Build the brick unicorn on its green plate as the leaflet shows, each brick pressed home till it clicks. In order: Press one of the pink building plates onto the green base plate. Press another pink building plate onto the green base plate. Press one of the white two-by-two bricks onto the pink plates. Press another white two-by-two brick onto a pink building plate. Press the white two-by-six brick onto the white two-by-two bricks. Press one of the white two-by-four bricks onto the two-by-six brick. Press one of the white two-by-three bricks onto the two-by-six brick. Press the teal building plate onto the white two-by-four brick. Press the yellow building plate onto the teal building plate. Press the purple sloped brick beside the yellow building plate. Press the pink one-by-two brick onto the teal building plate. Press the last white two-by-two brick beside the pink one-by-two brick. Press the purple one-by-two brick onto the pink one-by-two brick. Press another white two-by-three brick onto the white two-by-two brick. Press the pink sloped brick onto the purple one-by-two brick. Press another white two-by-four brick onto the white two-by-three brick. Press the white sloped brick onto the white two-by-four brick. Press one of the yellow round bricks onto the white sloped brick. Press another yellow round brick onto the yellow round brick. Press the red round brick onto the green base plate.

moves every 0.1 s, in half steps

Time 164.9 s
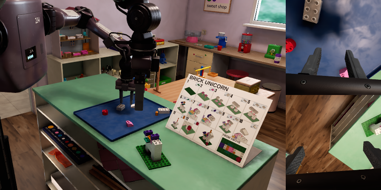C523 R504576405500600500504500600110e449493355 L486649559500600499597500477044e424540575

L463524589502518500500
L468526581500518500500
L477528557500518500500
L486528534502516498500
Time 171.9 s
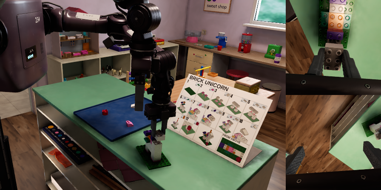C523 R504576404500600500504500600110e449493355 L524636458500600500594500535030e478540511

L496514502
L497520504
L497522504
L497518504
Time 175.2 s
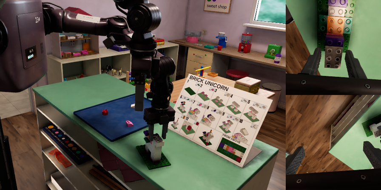C523 R504576404500600500504500600110e449493355 L523640460500600500594500533044e478543511

L485460528500520498500
L472476552500532500500
L468492566500536500500e491478560
L468504568500536500500
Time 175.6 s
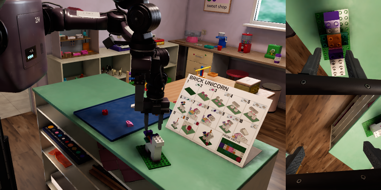C523 R504576404500600500504500600110e449493355 L518636471500600500599500511044e476538523

L468510568500536500500
L466514567500536500500
L468516564500536500500
L468516566500538500500
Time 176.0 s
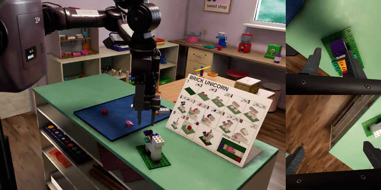C523 R504576404500600500504500600110e449493355 L512639485500600500599500483044e471536536

L468516566500536500500
L468518566500536500500e475490541
L468518564500536500500
L468518564500536500500
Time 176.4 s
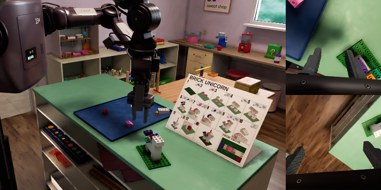C523 R504576405500600500504500600110e449493355 L505643500500600499590500456044e464534547

L470518564500536500500
L470520564502538500500e467516542
Re506500503 L467522562502538500500e463522541
L467522562500536500500e459522539
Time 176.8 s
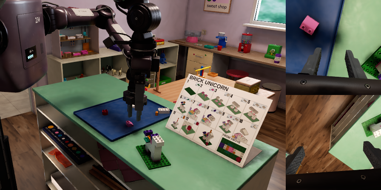C523 R504576405500600500504500600110e449493355 L498648514500600500574500433044e456536557

L471522560500536500500e464516533
L471524556500536500500e465514529
L476526547500538500500e470520522
L480524537500538500500
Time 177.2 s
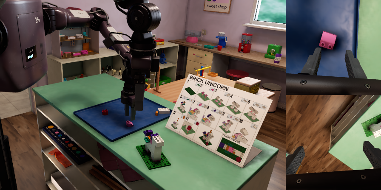C523 R504576405500600500504500600110e449493355 L493654526500600500552500415044e447540564

L487522524500536500500
L494518513502534498500
L497510504502522500500
hold
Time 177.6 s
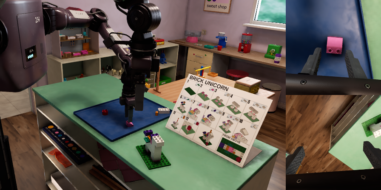C523 R504576405500600500504500600110e449493355 L492658529500600500534500406044e446541565

L498498498500500500500
hold
hold
hold
L498498496
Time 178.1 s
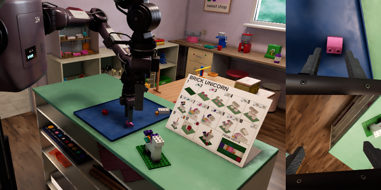C523 R504576405500600500504500600110e449493355 L491658529500600500535500406044e446541565

hold
hold
hold
L498514498
L500528498
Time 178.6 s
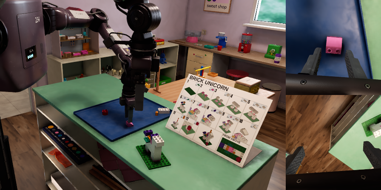C523 R504576405500600500504500600110e449493355 L491659528500600500535500406044e447542565

L498532498
L498526498
L498514498
hold
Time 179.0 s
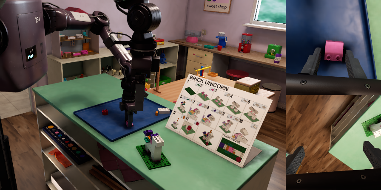C523 R504576405500600500504500600110e449493355 L492665528500600500535500406044e448544563

L498498498
hold
L498498498500502500460
L498498498500502500460
